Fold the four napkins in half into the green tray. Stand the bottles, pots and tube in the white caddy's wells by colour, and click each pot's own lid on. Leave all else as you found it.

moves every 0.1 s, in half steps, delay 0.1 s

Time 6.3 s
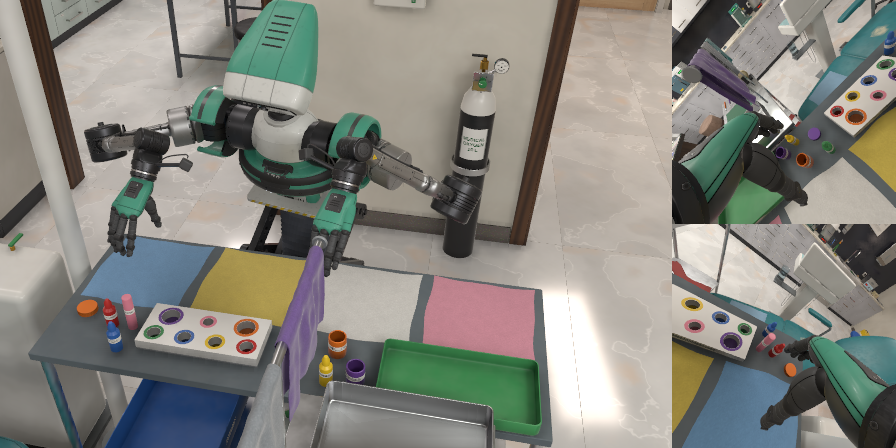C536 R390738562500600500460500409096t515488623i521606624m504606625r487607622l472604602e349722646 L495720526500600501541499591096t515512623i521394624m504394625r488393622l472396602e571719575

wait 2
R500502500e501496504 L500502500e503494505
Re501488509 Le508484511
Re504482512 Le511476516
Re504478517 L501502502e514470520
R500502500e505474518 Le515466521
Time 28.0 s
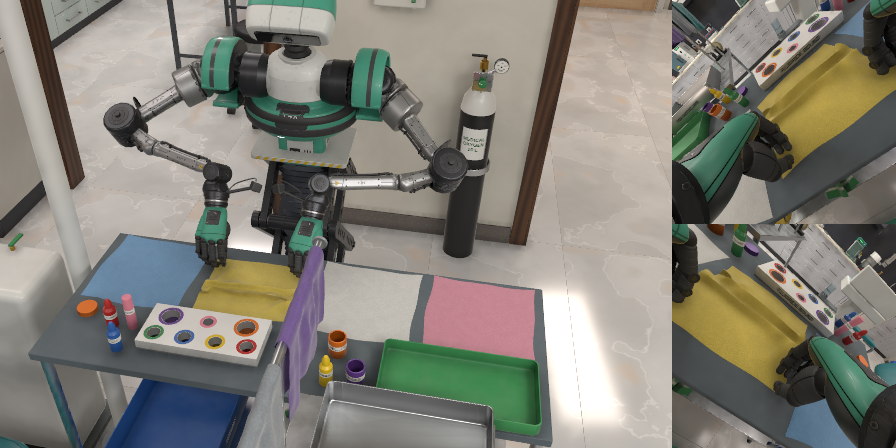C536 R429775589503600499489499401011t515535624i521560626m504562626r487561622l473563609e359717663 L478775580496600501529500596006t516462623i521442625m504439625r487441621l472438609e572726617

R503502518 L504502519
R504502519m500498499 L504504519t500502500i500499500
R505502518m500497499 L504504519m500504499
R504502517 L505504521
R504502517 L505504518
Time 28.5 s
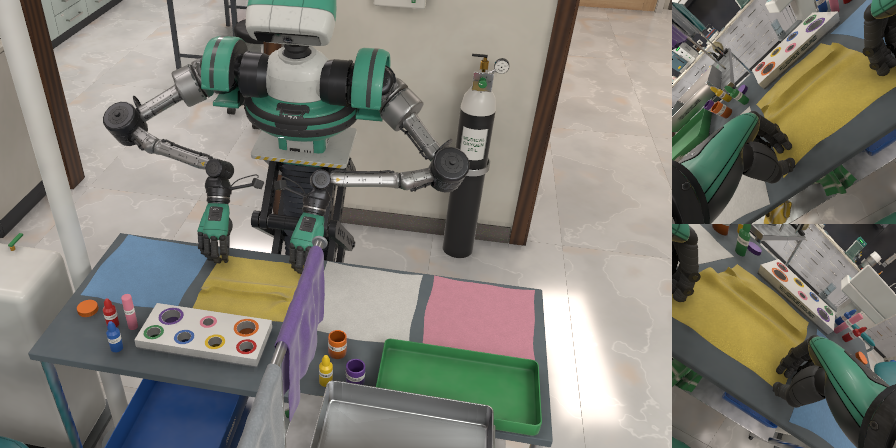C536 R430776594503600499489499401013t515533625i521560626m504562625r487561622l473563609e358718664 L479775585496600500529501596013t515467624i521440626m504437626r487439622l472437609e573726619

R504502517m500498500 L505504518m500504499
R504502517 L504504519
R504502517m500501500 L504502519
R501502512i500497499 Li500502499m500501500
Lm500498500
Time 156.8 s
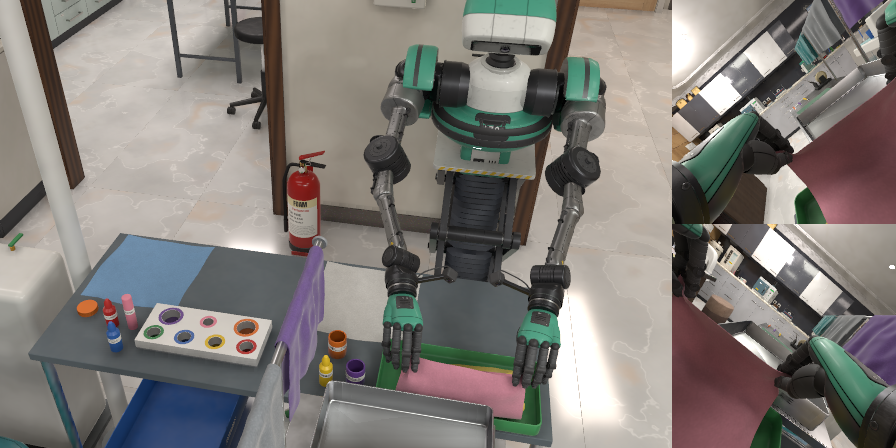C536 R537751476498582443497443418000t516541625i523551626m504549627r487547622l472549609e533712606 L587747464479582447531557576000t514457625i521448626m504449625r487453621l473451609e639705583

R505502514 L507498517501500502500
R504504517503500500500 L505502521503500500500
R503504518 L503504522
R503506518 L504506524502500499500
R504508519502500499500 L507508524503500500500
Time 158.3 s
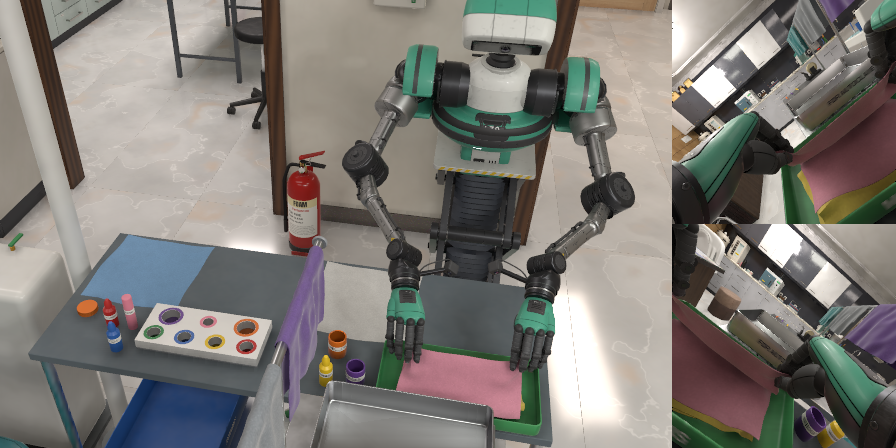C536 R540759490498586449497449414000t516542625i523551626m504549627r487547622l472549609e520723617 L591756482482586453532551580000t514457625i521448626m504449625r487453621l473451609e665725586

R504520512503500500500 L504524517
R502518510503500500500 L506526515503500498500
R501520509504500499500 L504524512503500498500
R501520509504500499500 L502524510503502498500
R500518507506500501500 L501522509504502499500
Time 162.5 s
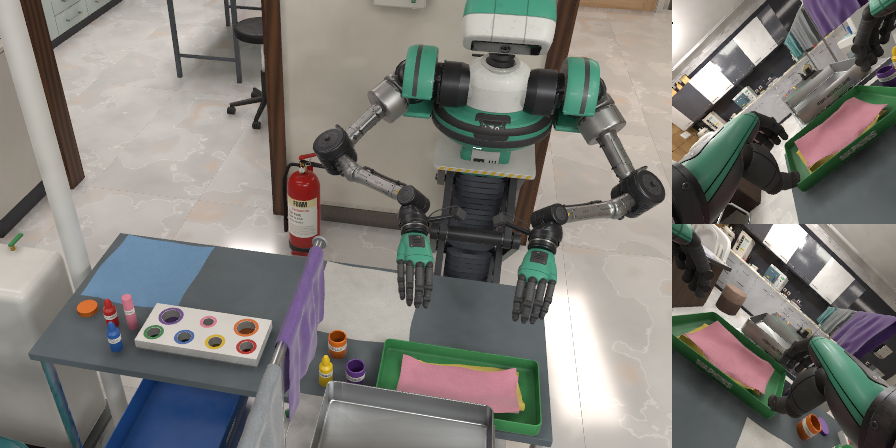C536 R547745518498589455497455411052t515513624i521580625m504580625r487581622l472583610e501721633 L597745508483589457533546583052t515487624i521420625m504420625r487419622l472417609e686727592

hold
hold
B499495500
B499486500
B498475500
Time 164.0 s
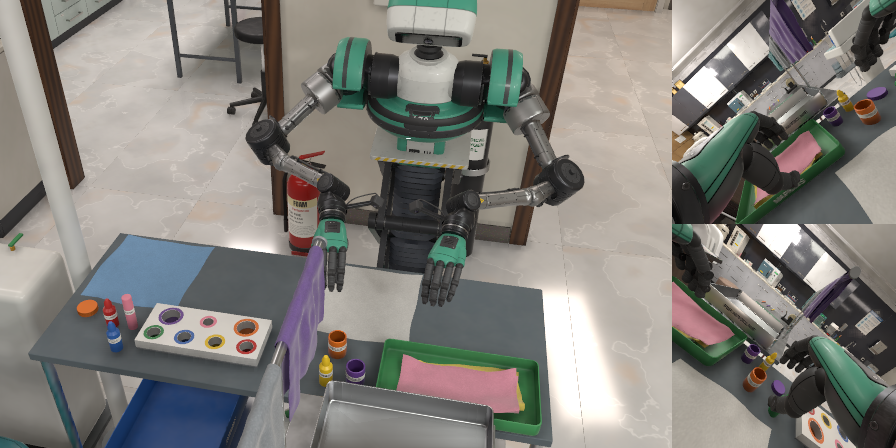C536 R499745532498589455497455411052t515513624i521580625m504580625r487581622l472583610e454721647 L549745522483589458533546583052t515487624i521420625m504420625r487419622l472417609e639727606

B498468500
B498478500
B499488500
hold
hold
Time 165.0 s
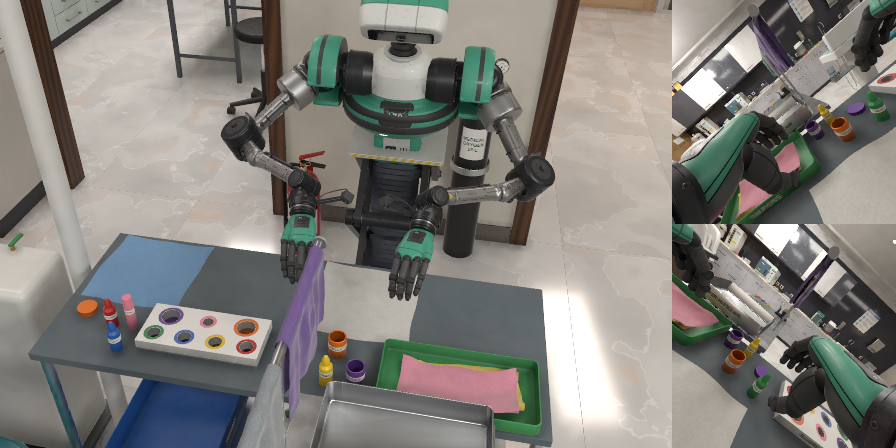C536 R485745536498589455497455411052t515513624i521580625m504580625r487581622l472583610e440721651 L535745526483589458533546583052t515487624i521420625m504420625r487419622l472417609e624727610

R501500502 L503500500
R504502509502500499500 L506502508502500499500
R507506517504500499500i500501500m500501500r500501500 L510506518503500498500t500501500i500499500
R510508525506500501500 L513508525504500499500
R512510528506500501500t500499500i500501500l500501500 L514510527506500498500m500499500r500499500l500499500
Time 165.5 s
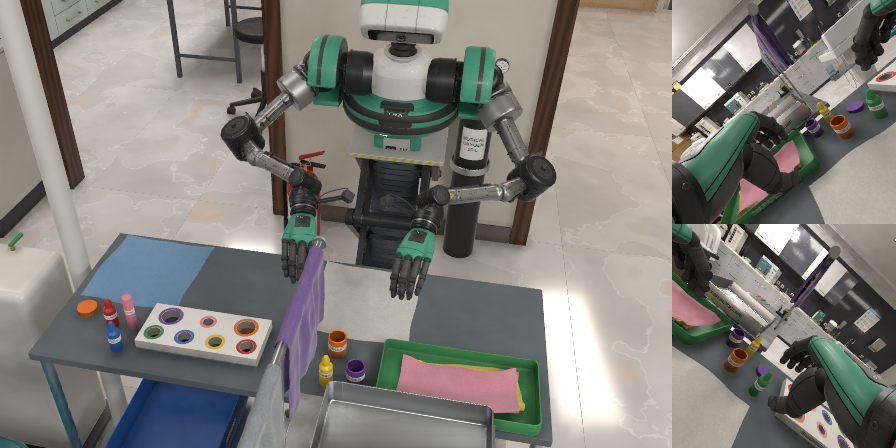C536 R485746538498590456496456410052t515513624i521580625m504581625r487581622l472583610e439721652 L536746527484590459533544583052t515487624i521420625m504420625r487419622l472417609e626727610

R513512532506500498500 L518512529506500498500
R512514535506500498500i500501500r500501500 L519512533506500498500t500501500i500499500
R515516539507498500500 L519514538508500497500
R514516541507498500500t500499500m500501500l501501500 L520514539507500495500m500499500r500499500
R514516544507500500500 L521516541505500497500
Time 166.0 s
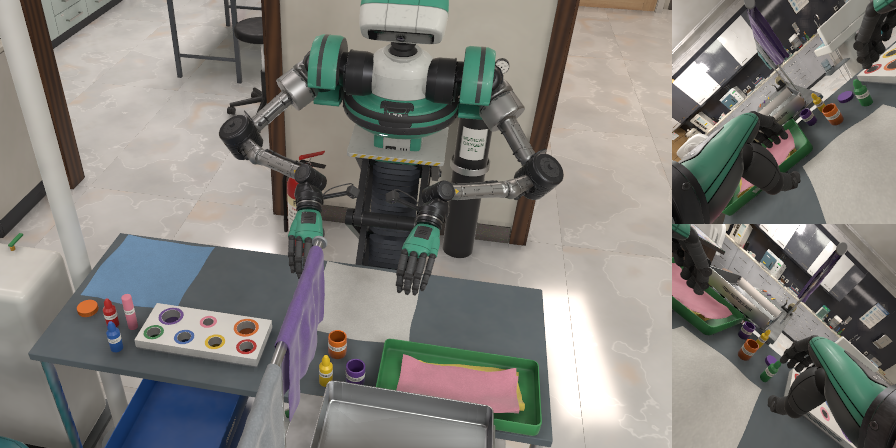C536 R489749547499592461497461408054t515512624i521581625m504581625r487582622l472584609e437723655 L540749536485592464534539585054t515488624i521419625m504419625r487418622l472416609e631728614

R515518546506500501500 L521518544506500498500
R516520547504500499500 L522518546506500498500
R516520550504500499500e487500524 L523520547e534494520
R517520552 L522522548503500498500
R515522553 L520520549
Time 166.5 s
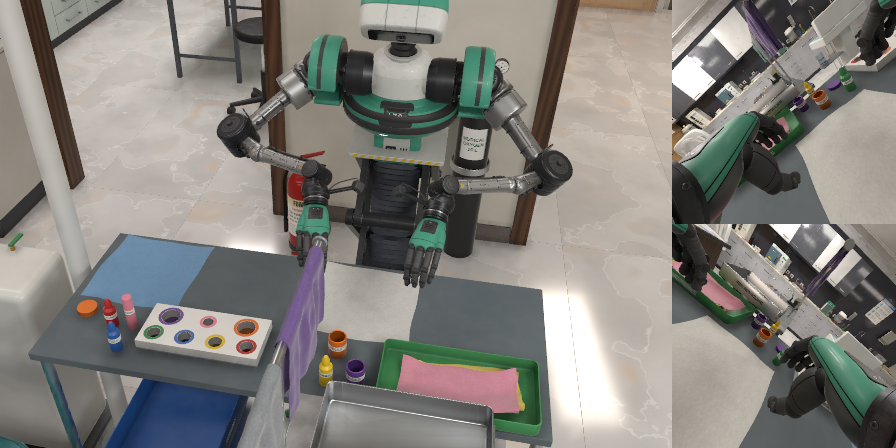C536 R492754558499594465497465406055t515512624i521582625m504582625r487582622l473585609e435724661 L546754547487594467534535587055t515488624i521418625m504418625r487417622l472416609e639728619

R515522553 L516520555
R512520555 L515520556
R512520555 L512522555
R511522554 L508522553
R510524549 L508524550
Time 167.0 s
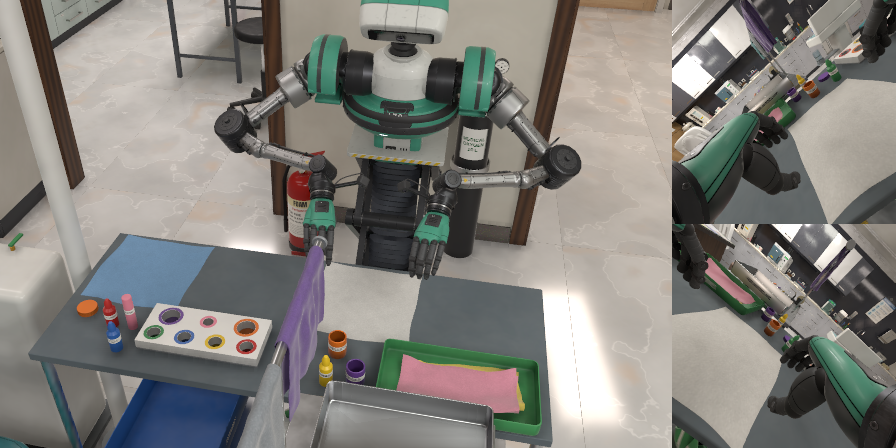C536 R496759572499594465497465406055t515512624i521582625m504582625r487582622l473585609e432725669 L550759560487594468535534587055t515488624i521418625m504418625r487417622l472416609e647728627

R510526546 L509526548
R509530540e493498522 L510528542
R507532534 L506532537
R506534523 L504536524500502500500
R503540515 L502540513
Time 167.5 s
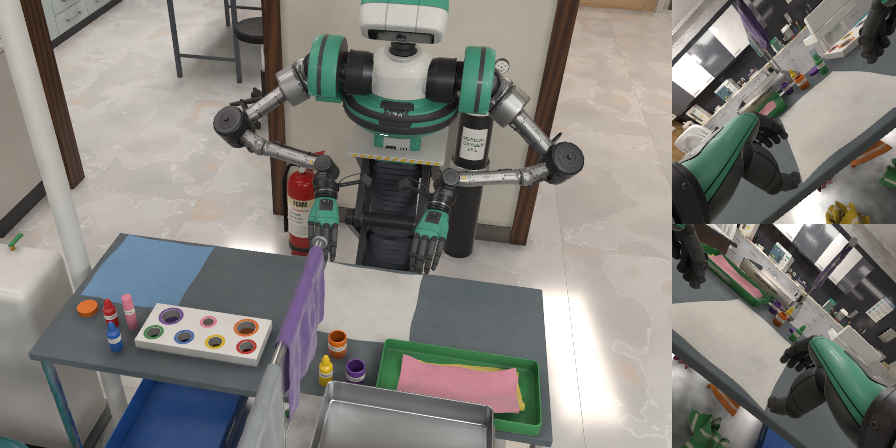C536 R499767585499594465497465406055t515512624i521582625m504582625r487582622l473585609e431726676 L553767574487594468535534587055t515488624i521418625m504418625r487417622l472416609e651730633

R501538504 L501538504
R501534502 L500534503e498506504
R500530500 L501530502e498504501
R500524500 L500524500
R500514500 L500514500
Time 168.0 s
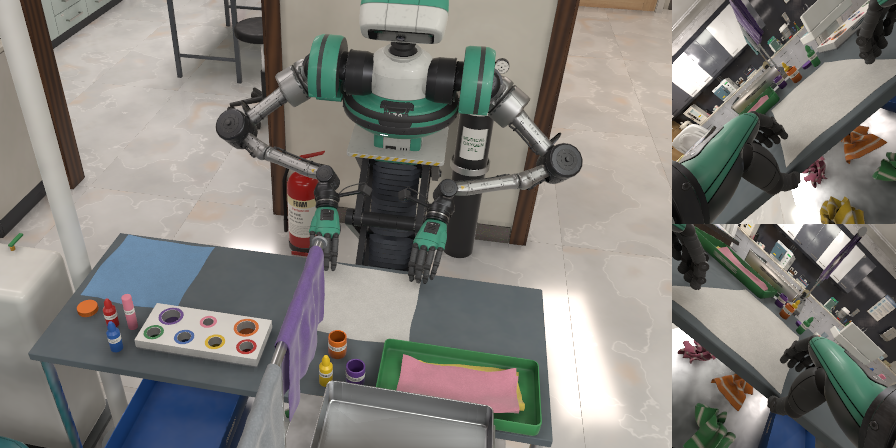C536 R499776587499594466497466406055t515512624i521582625m504582625r487582622l473585609e432729678 L553776576487594468535534587055t515488624i521418625m504418625r487417622l472416609e651732635

L500504500
hold
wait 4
L499498498
hold
hold
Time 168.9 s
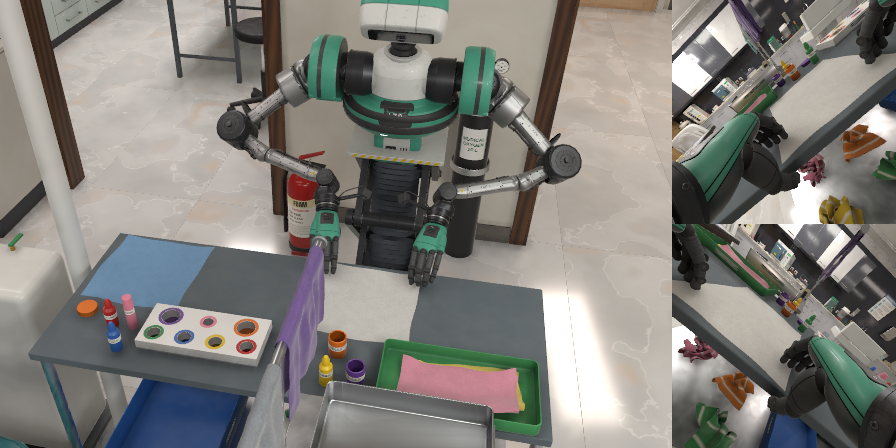C536 R499778587499594466497466406055t515512624i521582625m504582625r487582622l473585609e432730678 L553778576487594468535534587055t515488624i521418625m504418625r487417622l472416609e650732636

hold
R501500502498500501500t500501500i500499500m500499500r500499500l500499500 L500500503498500501500t500499500i500501500m500501500r500501500l500501500
R501500504496500501500t500503500i500498500m500497500r500498500 L499500506497500502500t500498500i500502500m500503500r500503500l500502500
R502500506493500500500t501505500m500499500l500497500 L499502506494500502500t500495500m500501500
R502500506493500500500t500502500i500498500m500498500r500498500l500499500 L499500506492500503500t500498500i500502500m500502500l500503500
R502500506493500500500t500502500i500498500r500498500l500497500 L500500507492500503500t500498500r500502500
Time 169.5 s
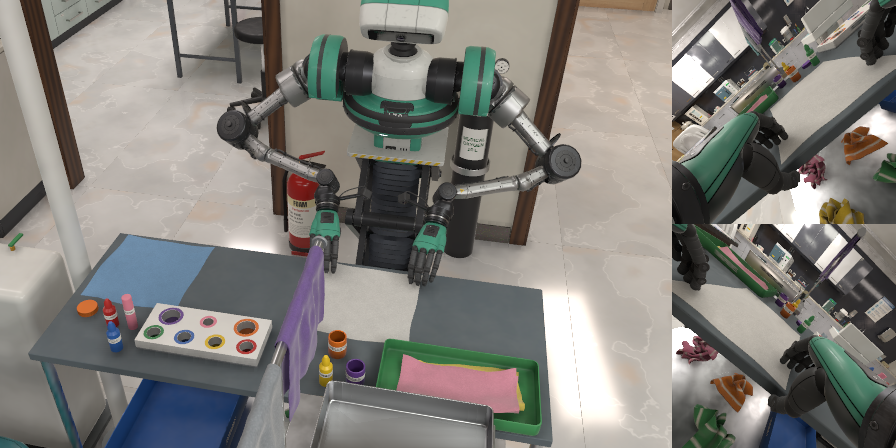C536 R499778588498593463497463407051t515514624i521580625m504580625r487581622l473583610e432730679 L553778576486593466535537586051t515486624i521420625m504420625r487420622l472418609e651733637

R502502506491498501500t500507499i500495500m500497500r500497500l500497500 L502502506492500503500t500493500i500505500m500503500r500503500l500503500
R502502506490498500500t500499500i500500501m501500500 L502502506491500504500t500501500i499500500m501500500
R501502504490500500500t500505500i500497500m500498500r500497500l500497500 L502502506491500504500t500495500i500503500m500502500r500503500l500502500
R501502504490502500500t500500501m500498500l499500500 L502500506491500504500t500499500m500502500
R502502506490500500500t500503500m500499500r500497500l500497500 L501502504491500504500t500497500i500502500m500501500r500503500l500503500
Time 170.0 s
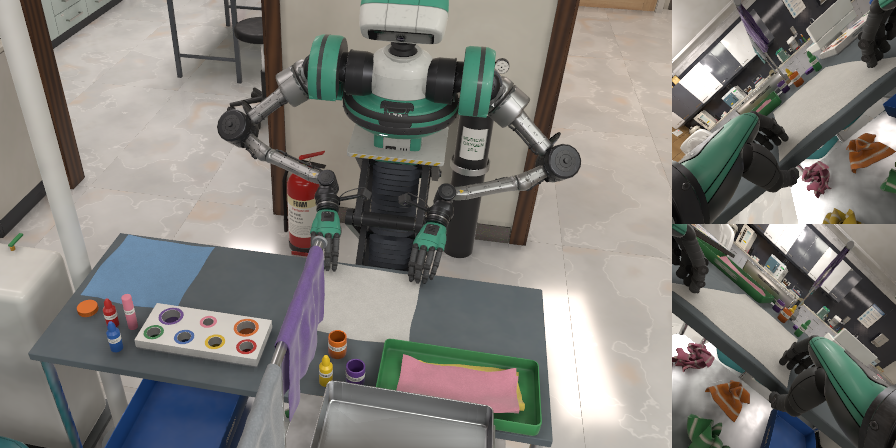C536 R500778589499590456497456410045t515518624i521577626m504578625r487577622l473579610e432731682 L553778577483590459534544583045t515482624i521423625m504422625r487423622l472421609e652734640

R502502506488500501500t501508499i500495500m500497500 L501502504491500504500t500492499i500505500m500503500
R502502506488500501500t500502500i500497500m500495500r500497500l500497500 L500502507489500505500t500498500i500503500m500505500r500503500l500503500
R502502506488500501500t500503500m500499500l500498500 L500502507488500504500t500498500m500501500
R503502508486500500500t499499500i500499500m500499500r500497500l500499500 L500502507486500505500t500493499i500504499m500502500r500503500l501503500
R502502506484500501500t500501500l500498500 L502502506486500505500t500501500i500501500m500500501
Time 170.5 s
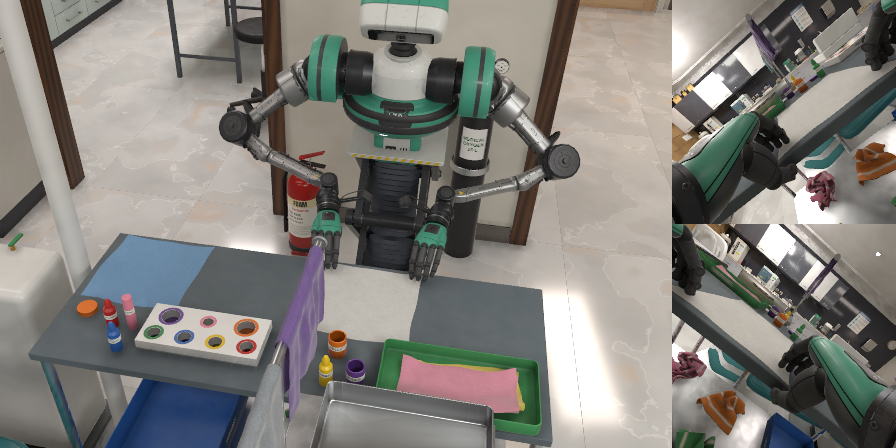C536 R500779590498585447497447415034t515523624i521572625m504573625r487573622l473575610e433732685 L553779579480585451532553578034t515477624i521428625m504427625r487427622l472425609e652735643

R502502506486500500500t500507498i500496499m500497499 L502502506487500506500t500497500i500503500m500503500
R502500503t500499500i499500500m500499500 L501502504491500504500t500504501i500500501m500503500
R501500502497500500500t500504499i500497500m500499500 L500500503
Rt500496501i500501501m500498501 Li500499500
R500500500
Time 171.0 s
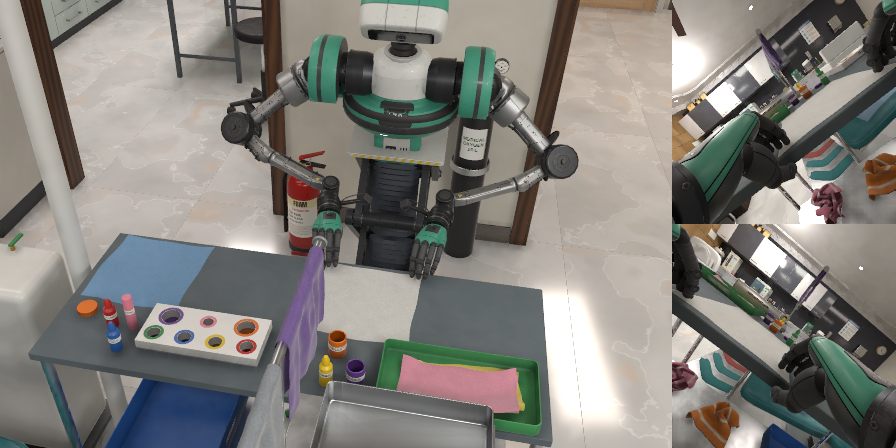C536 R500779591498579439497439421030t515526624i521569625m504572625r487571622l472573610e434734687 L553779580477579443530561573031t515476624i521430626m504429625r487429622l473427609e652736646

Rt500494501i500504500m500501500r500502500l500502500 Lt500502500i500498500m500498500r500498500l500498500
R500498500498500501500 Lt500503500i500497500r500497500l500497500
Rt500498500 L499498498t500502500i500498500r500498500
R499498498t500497500i500503500m500504500r500503500l500503500 L500498497t500504500i500497500m500496500r500497500l500496500
R498498494i500502500m500502500l500502500 L501498494t500502500i500498500m500498500r500498500l500498500
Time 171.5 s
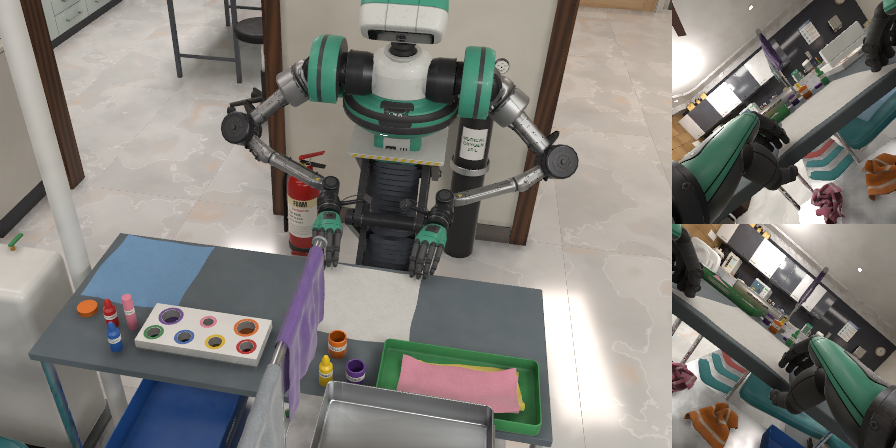C536 R500779591498579439498439421036t515521625i521573625m504572625r487573622l472575610e434734687 L553779579477579443530561573036t515479625i521427626m504428625r487427622l473425609e652736646

R497498492t500495500i500505500m500505500r500505500l500504500 L501500494t500505500i500495500m500495500r500495500l500496500
R498500494t500498500i500502500m500502500r500502500l500502500 L500500493t500502500i500498500m500499500r500498500l500499500
R498502494t500495500i500505500m500505500r500505500l500505500 L499502491t500505500i500495500m500495500r500495500l500496500
R497502492t500498500i500502500m500502500r500502500l500502500 L499502491t500502500i500499500m500498500r500498500l500498500
R496502491t500494500i500505500m500505500r500505500l500505500 L499502491t500506500i500495500m500494500r500495500l500494500
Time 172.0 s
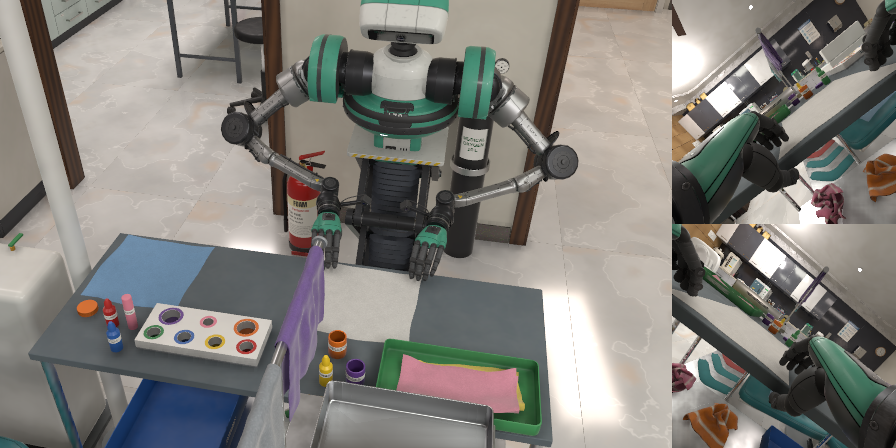C536 R500779589498579439498439421046t515516624i521578625m504578625r487578622l472580610e434734687 L553779578477579443530561573046t515484625i521423626m504423626r487422622l473421609e652736645

R496504491t500498500i500502500m500502500r500502500l500502500 L499502491t500502500i500498500m500499500r500499500l500498500
R497504492t500494500i500505500m500505500r500506500l500505500 L499504491t500506500i500494500m500495500r500494500l500497501
R499506491t500498500i500502500m500502500r500502500l500502500 L499506491t500502500i500498500m500498500r500498500l500498500
R497506492t500494500i500506500m500506500r500506500l500505499 L499506491t500506500i500494500m500494500r500494500l500495500
R497508492t500498500i500502500m500502500r500502500l500502499 L500506493t500502500i500498500m500497500r500498500l500497500
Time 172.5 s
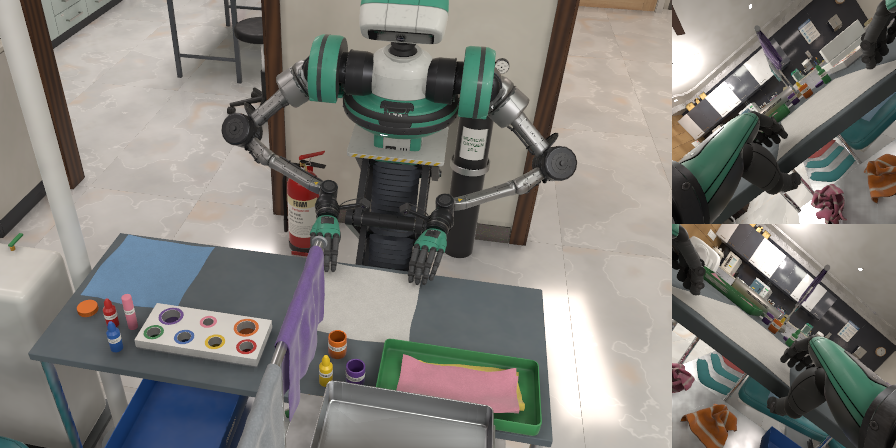C536 R499780587498579439498439421058t515510625i521583625m504584625r487584622l472587610e435735686 L553780575477579443530561573058t515490625i521416626m504417626r487416622l473415609e651737644

R499508496t500495500i500505500m500505500r500505500l500504499 L499508496t500505500i500495500m500495500r500495500l500496499
R500508497i500503500m500503500e500500493 L500508497
R500506500 L500508500
R497504500 L500506500
R498504501
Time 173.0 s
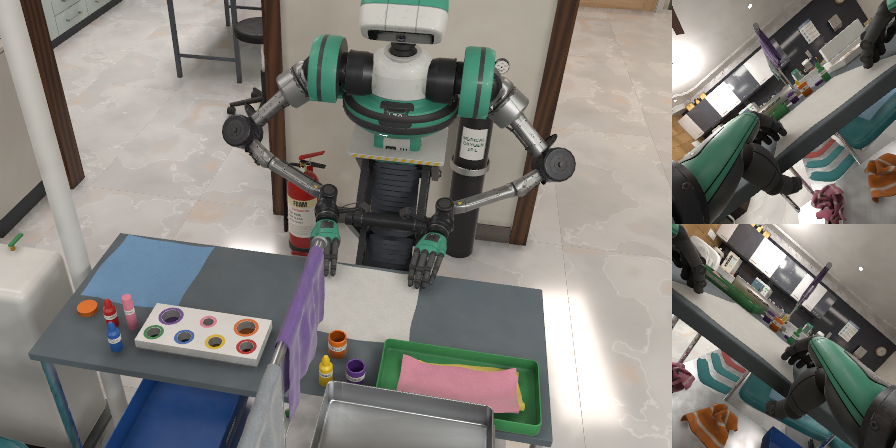C536 R499782586498579439498439421069t515505625i521589626m504589625r487590622l472591608e435735685 L552782574477579443530561573069t514495625i521411626m504411626r487410622l472409608e650738644

R500502500 L500502500
hold
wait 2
R501500502t500502500i500499500r500495500l501496501 L501500502500500500500r500503500l500502501
R502498503t501507500i500497500m500498500r500494500l501495501 L501500504t501495500i500502500m500502500r500505500l500504501
R502498506t501500500i500500499m501500500r500497500l500498500 L501498504t501499500i500501500r500501500l500502501e502496496
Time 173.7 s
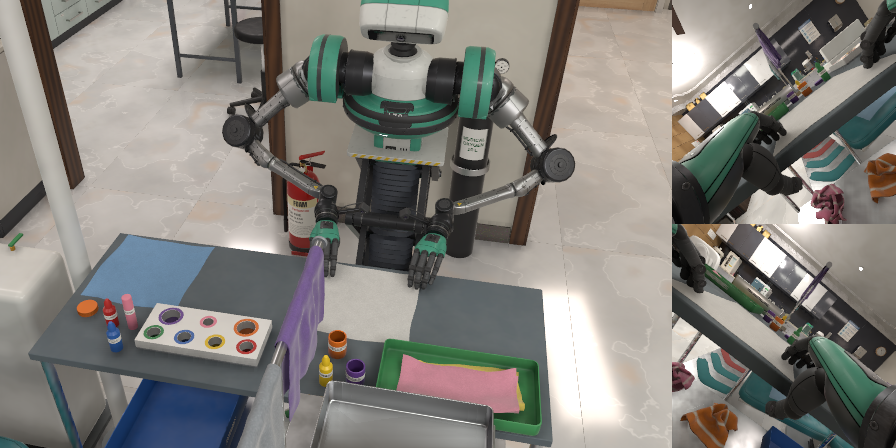C536 R499783586498579439498439421070t515505625i521589625m504589625r487590622l472591609e435735685 L552783574477579443530562573070t514496625i521410626m504410625r487410622l472409608e650738645

R502498506t500504500i500497500m500497500r500497500l500497500 L501498504t500497500i500504500m500505500r500502500l500502500e502494496
R501498504t500501500r500500499l499500500 L501496504t500498500i500504500
R501496504i500497501m500499500r500497500l500498500 L499498506t500497500i500504500m500505500r500503500l500503500
R501498504t500507500i500494500m500498500r500497500l500497500 L500498507t500501500i499500500m500501500r500503500l500502500
R501498504t500503500i500496500m500495500r500498500l500498500 Lt500496500i500503500m500502500r500504500l500503500
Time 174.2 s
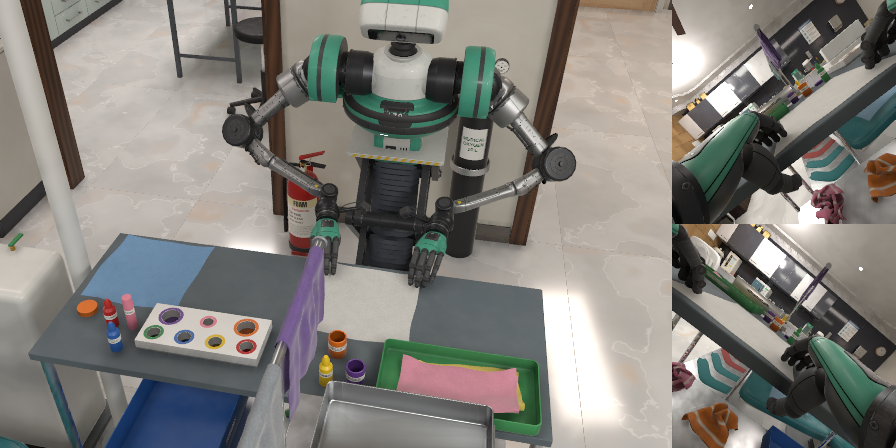C536 R499782587498579439498439421062t515509625i521586625m504587625r487584621l472586609e435735685 L553782575477579443529562573063t515492625i521414626m504414626r487415622l473413609e651737644

R502498506i500497500 L501498504t500499500i500502500m500503500r500502500l500501500
R502498506t500503500m500499500r500497500l500497500 L501498504t500496500i500504500m500505500r500502500l500502500
R503498505t500509499i500495500m500498500 L502496506t500497500i500505500m500505500
R503498505t500502500m500495500 L502496506t500496500m500506500r500503500l500503500
R502498506t500502500i500497500m500497500r500496500l500497500 L501498504t500496500i500505500
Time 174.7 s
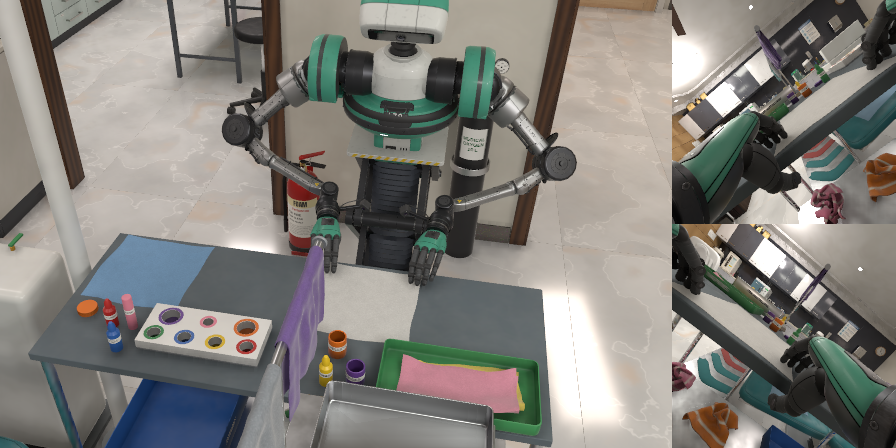C536 R499782588498579439498439421051t515516624i521582626m504583625r487580622l472581609e435734686 L553781577477579443530562573056t515488625i521417626m504417626r487419622l473418609e651737645

R502498506t500499500m500498500r500498500l500499500 L501498504t500496499i500502499m500502499r500505500l500504500
R501498504t500501500r500497500l500497500 L499498506t500499500i500502500m500503500r500502500l500501500
R501498504t500506499i500496499m500497499r500497500l500497500 L500498507t500499500m500502500r500504500l500504500
R501496504t500501500i500495500m500495500r500499500l500499500 Lt500493499i500504500m500503499r500503500l500504500
R501496504t500504500i500497500m500498500r500498500l500498500 L501498504t500497500i500504500m500504499r500501500l500501500
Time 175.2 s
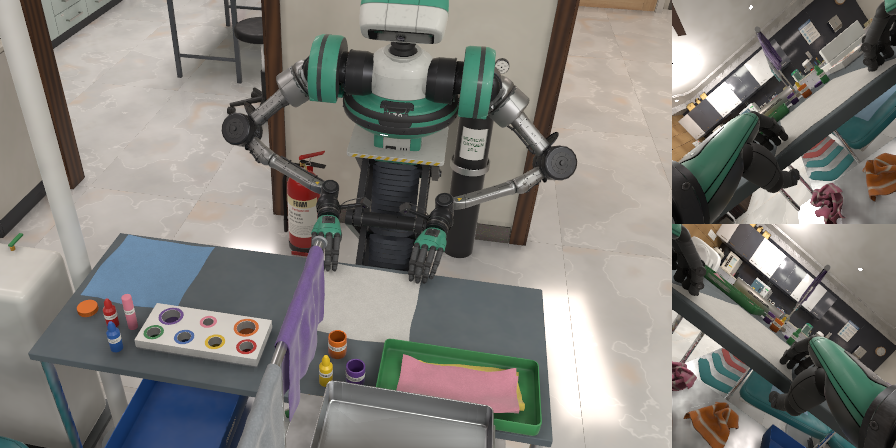C536 R500781589498579439498439421044t515519624i521579625m504579625r487575622l472577609e434734687 L553781578477579443529562573048t515484624i521421625m504421626r487424622l473422609e652737645

Rt500498500m500499500r500501500l500501500 Lt500495499r500503500l500502500
Ri500499500m500498500 Lt500502500m500501500r500499500l500499500
Ri500498500 Lm500501500
hold
Rt500498501i500501500m500501500r500502500l500502500 Lt500503501i501500500m501500501r500497500l500497500
R503498500 L498498501
R504494499t500497500i500502500m500502500r500503500l500502500 L497494500t500503500i500498500m501498500r500497500l500496500
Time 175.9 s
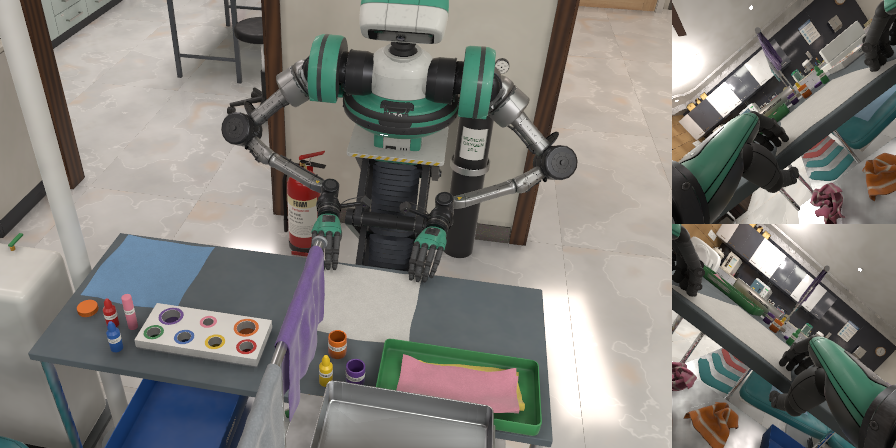C536 R500780590498579439498439421042t515518624i521576626m504576626r487576622l472578609e434734687 L553781579477579443529562573043t515482624i521424626m504424625r487424622l472422610e652737645

R502494496t500497500i500503500m500503500r500503500l500503500 L498494497t500503500i499497500m500497500r500497500
R498496494t500498500i500502500m500501500r500501500l500502500 L498496494t500501500i499498500m500498500r500499500
R497500492t500496500i500504500m500504500r500504500l500504500 L499500491t500504500i500496500m499496500r500496500l500497500
R496500491t500498500i500502500m500502500r500502500l500502500 L499500491t500502500i500498500m500498500r500498500l500498500
R498502490t500495500i500505500m500505500r500505500l500504500 L499502488t500505500i500495500m500495500r500495500l500495500
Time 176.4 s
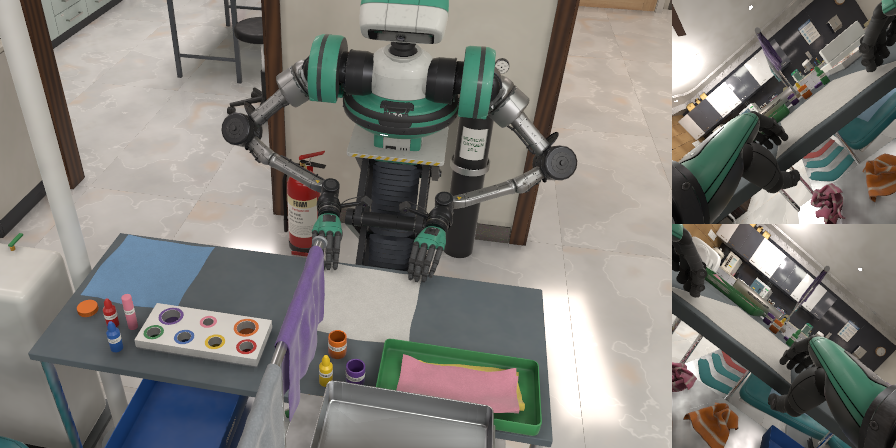C536 R500780589498579439498439421050t515514625i521579626m504579626r487580622l472582610e434734686 L552780578477579443530561573050t515486625i521421626m504420626r487420622l472418610e651737645

R496504488t500498500i500502500m500502500r500502500l500501500 L499504488t500502500i500498500m500498500r500498500l500498500
R496506488t500494500i500505500m500505500r500505500l501502500 L499506488t500505500i500495500m500495500r500495500l501498500
R498508490t500498500i500502500m500502500r500502500l500502500 L498506490t500502500i500498500m500498500r500498500l500499500
R499508491t500494500i500506500m500506500r500505500l500506499 L499508491t500506500i500495500m500495500r500494499l501498500
R498508494i500504500m500504500 L500510493i500496500l500497499
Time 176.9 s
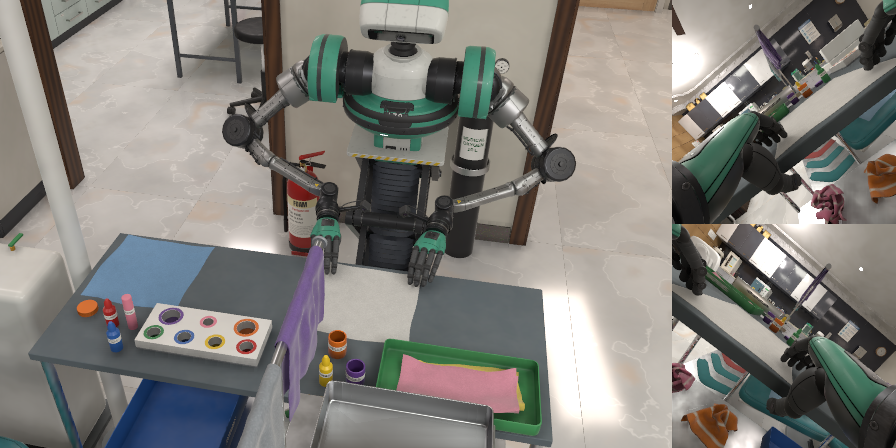C536 R499781586498579439498439421062t515509625i521585626m504585626r487586622l472587609e435735685 L552781575477579443530561573062t515491625i521415626m504415626r487414622l473413610e650738644

R498508497 L500508497l500496499
R500506500 L500506500
R500506500 L500506500
L500506500
R500504500
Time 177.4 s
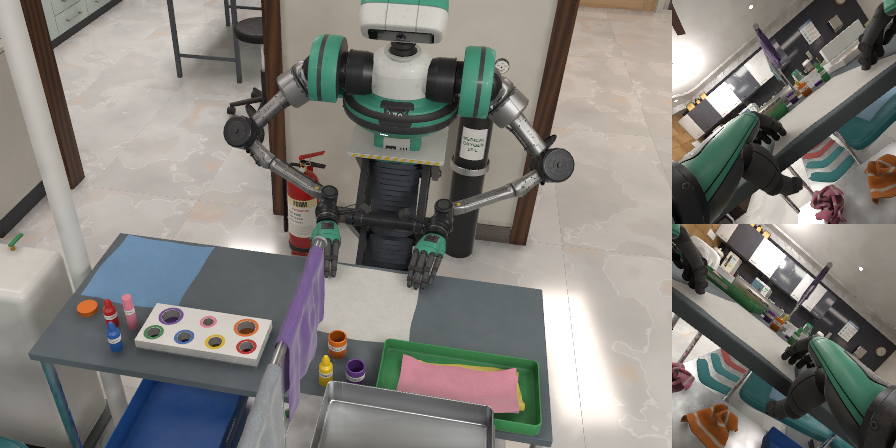C536 R499783585498579438498438421070t515504625i521589626m504590625r487589622l472592608e436736685 L552783574477579443529562573070t515496625i521410625m504410626r487410621l473409608e650738644

hold
Rm500499500 Lm500500499
Lm500501499
Rt500501500i500498500m500498500r500499500l500499500 Lt500498500i500503500m500502500r501502500l500501500
R501502502t500502500i500499500m500499500r500496500l500495501 Lt500496500i500502500m500501500r501505500l500505501
R501502504t501507500i500496500m500498500 L501502502t500499500m500502501r500503500l500502501
R501500504t500502500m500496500r500499500l500500501 L501502504t500499500m500501500r500504500l500503500
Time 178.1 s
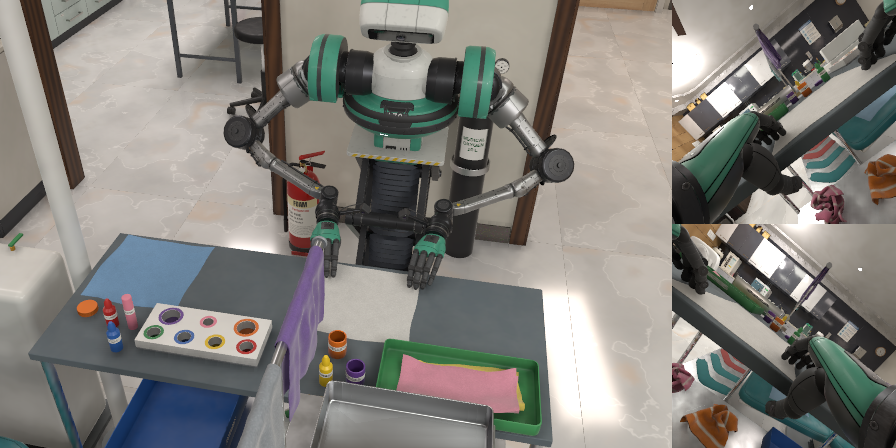C536 R499783585498579438498438421069t515506625i521590625m504590625r487587622l472588609e436736685 L552783574477578442529562573068t515493625i521410625m504410625r488413621l473412609e649738644

R501500504t500503500m500497500r500498500l500498500 L501500504t500493500i500506500m500503500l500503500
R502500506t500500499i500498500m500498500r501500500l501500500 L500500507t500498500m500505500r500501500l500501500
R503500508t500502500i500495500m500495500r500498500l500499500 L502500506t500498500m500505500r500501500l499500500
R502498506r500499500 L502500506i500505500m500505500
R502498506t500502500i500495500r500497500l500498500 L500500507t500498500i500506500m500505500r500502500l500502500
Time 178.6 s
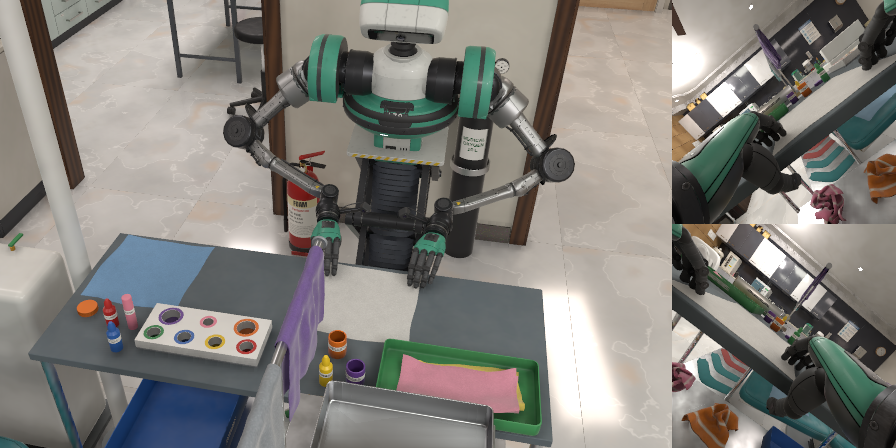C536 R500783587498579438498438421063t515510624i521588625m504588626r487585622l473586609e436736685 L552783575477579443529562573063t515490625i521412625m504412625r488416621l472414609e650738645

R502500506t500502500i500495500m500495500r500498500l500498500 L500500507m500505500
R501500504t500501500i500499500m500499500r500497500l500497500 L500500507t500501500i500501501m500501500r500502500
R500500503t500506499i500496500m500497499r500497500l500497500 Lt500496500i500504501m500502500r500503500l500503500
Rt500501500m500495500r500501500l500501500 Lt500499500i500503500r500500501l501500500
Rt500505500i500495500m500497500r500498500l500499500 Lt500498500i500501500m500501500r500500501l500500499
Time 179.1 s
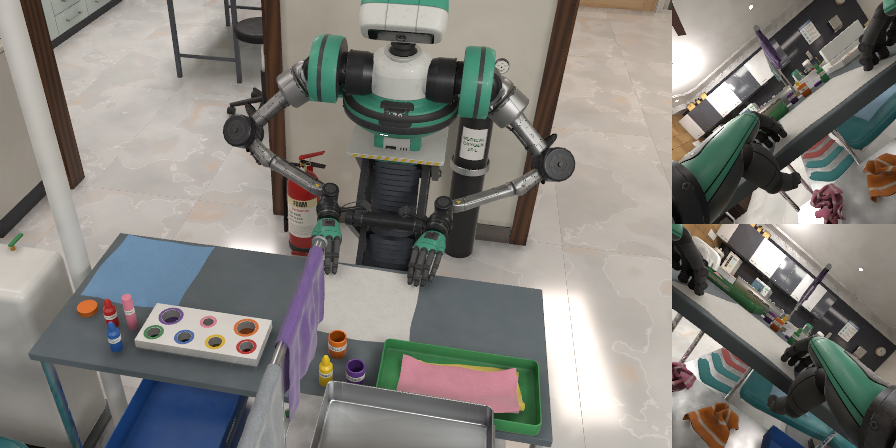C536 R500782588498579439498438421056t515514624i521585625m504586625r487581622l473582609e435735686 L552782576477579443529562573059t515488625i520414626m504414626r488419621l472417609e650738645

Rt500497500i500497500m500496500r500501500l500501500 Lt500491499i500505500m500504500r500501500l500501500
Ri500497500m501495499r500501500l500501500 Lt501484498i500509500m500506499
R496500501 L503500500t500503500i501501500m500502500r500499500l500498500
R492500503i500496500m500494499 L506502501i501503500m500504500l500498500
R489502505 L507502500t499511501
R488502504m500495500 L507502500t500504500i500504500m500505500
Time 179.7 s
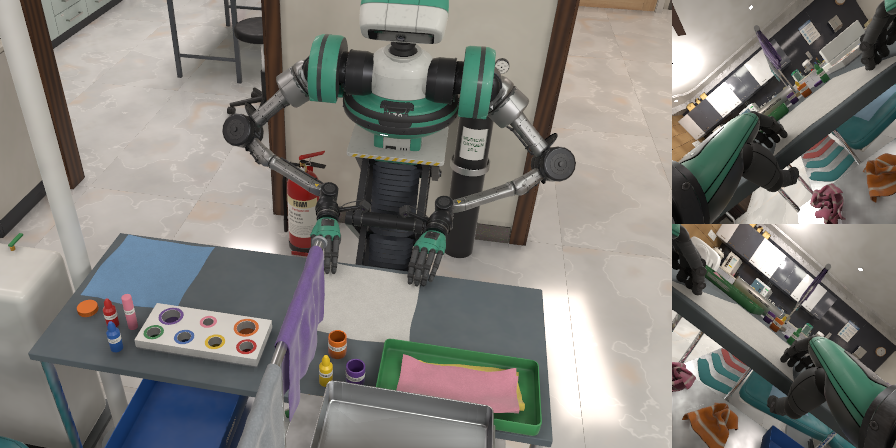C536 R499782588498579438498438421057t515512624i521583625m505584625r487582622l472584609e435735686 L552782576477579443529562573051t515481624i521415626m504415625r488419622l472416609e651738645

R489504505 L507502503i499505500
R492504506i500496500 L505504504i499505499m500505499
R495504506m499495500 L505504504
R497504507 L505504507i499505499m500506499
R499504508i499496500 L504504509i500506500
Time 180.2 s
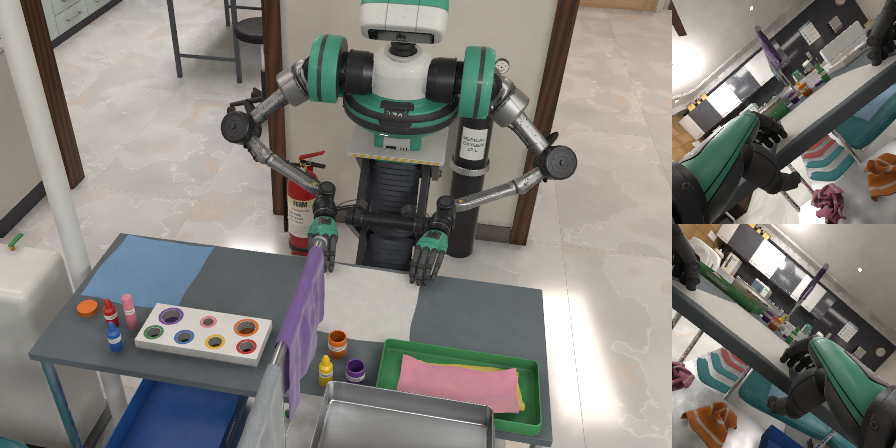C536 R497782589498579438498438421056t515512624i522582625m505583625r487582622l472584609e434733688 L554782577477578442530562573057t515488624i521416625m504416626r488418622l472416609e652737646

R500504510m499494499 L502504510m500507499
R501506509 L501504509i500505500
R501506509m500494499 L501504509
R501506509502500499500 L501506509m501507499e503496498
R501504512 L502506510i500505500
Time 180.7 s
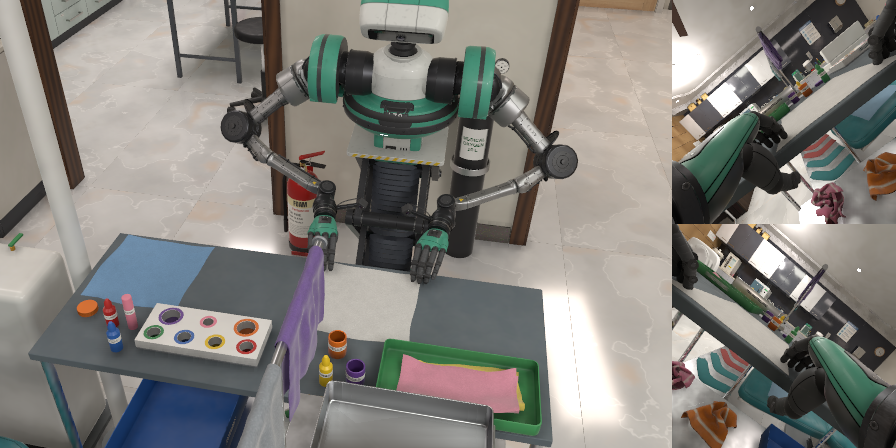C536 R497782590498578438498438422056t515512624i521583626m503583626r487582622l472584609e433733689 L554782578477578442529562573056t515488624i521418625m504417625r488418622l472416609e652736647

R501504512i500495500m501493499 L502506510m501508499
R502504510i500494500 L502506510
R502504510e498498497 L502506510i500506500
R502506510 L502506510m500509499
R503506508m500493498 L502506510
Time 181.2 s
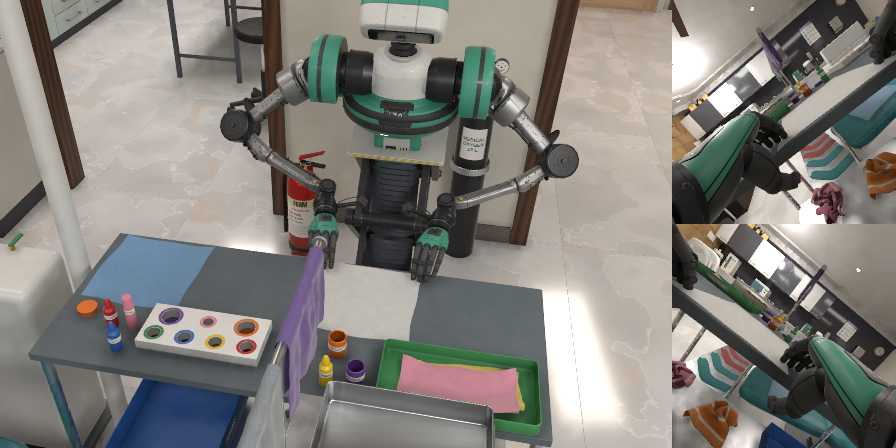C536 R498782593498578438498438422056t515512624i521583626m504583626r487582622l472584609e433733689 L555782580477578442529562573056t515488624i521417625m504417625r488418622l472416609e653736647

R503506508m500492498 L502506510
Ri499493499 L501506509i500506500m500509498
hold
Ri500493499 Lm500509498
Lm500509498
Rm501493499
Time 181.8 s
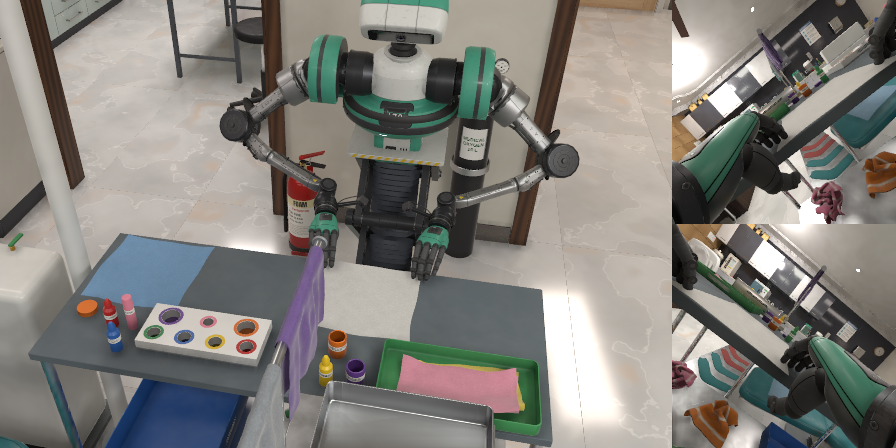C536 R498782593498578438498438422055t515512624i520582625m504582625r487582622l472584609e433732689 L555782581477578442529562573055t515488624i521418626m504418625r488418622l472416609e653736647

R502506506 L502506506i500506499m500509499
R501504509m500493500 L502506510
R501504509 L502506510
R501506509 L502506510
R501506509i500495500 L502506510
R501506509 L502506510
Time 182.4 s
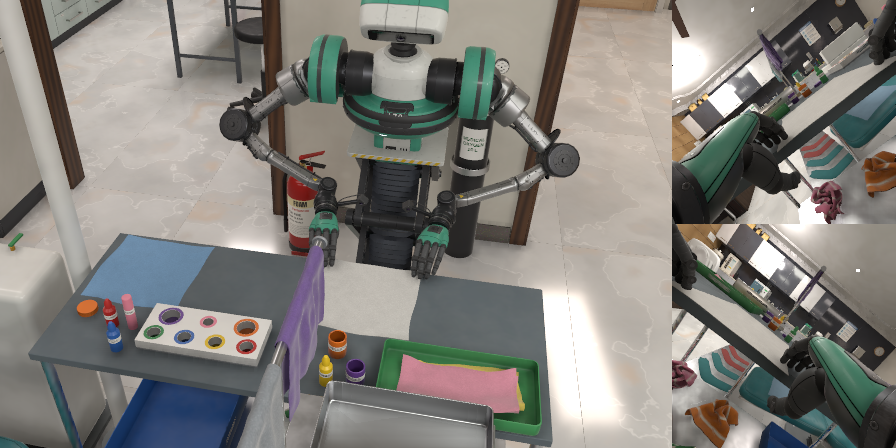C536 R498782594498578438498438422055t515512624i521581625m504582626r487582622l472584609e433732690 L555782582477578442529562572054t515488624i521419625m504418625r488418622l472416609e654736647

R503506508 L502506510i500504500
R503506508m501493498 L502506510
R501506509 L502506510
R502506510 L502506510
L504506512m501508499
